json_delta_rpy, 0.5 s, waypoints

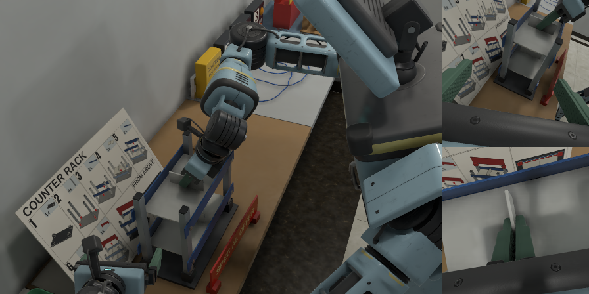R 493 -14 201, 48 -13 -87, -25 -97 0, 4. L 551 266 264, 5 -91 -40, -100 -5 -1, 110. Base. Camera 294 826 986, 10 -78 -62, -99 -13 -1

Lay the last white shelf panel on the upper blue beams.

{"right": {"position": {"x": -0.8, "y": 0.2, "z": -2.0}, "rotation": {"roll": -0.1, "pitch": 0.5, "yaw": 0.0}, "grip": 0.31}, "left": {"position": {"x": 0.2, "y": 0.1, "z": -0.2}}, "base": {"forward": -0.1, "left": -0.1, "turn_left": 0.0}}
